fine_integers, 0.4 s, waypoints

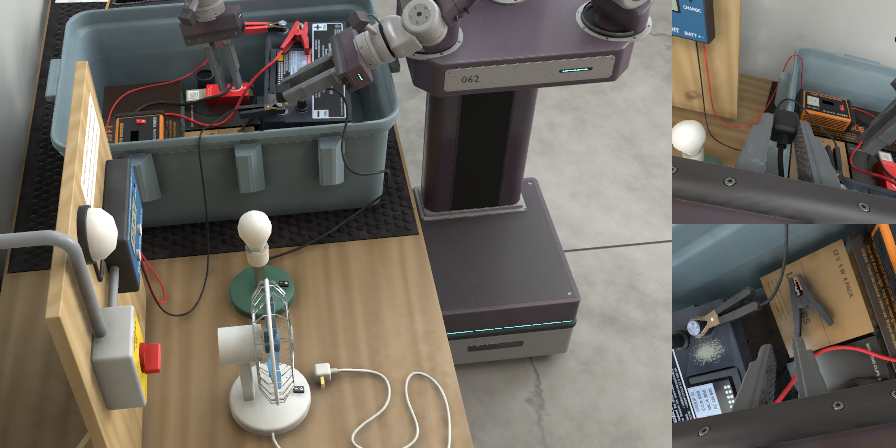R 74 -576 864, 24 17 -96, -14 -97 -20, 20. L 250 -465 973, 1 -89 -45, -100 -1 0, 25. Camera 1589 -517 2036, -69 6 -72, 11 99 -2
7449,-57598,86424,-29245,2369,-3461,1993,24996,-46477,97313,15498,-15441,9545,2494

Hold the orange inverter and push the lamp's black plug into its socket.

7901,-57049,84017,-29245,2373,-3467,0,25003,-46473,97339,15498,-15436,9547,12
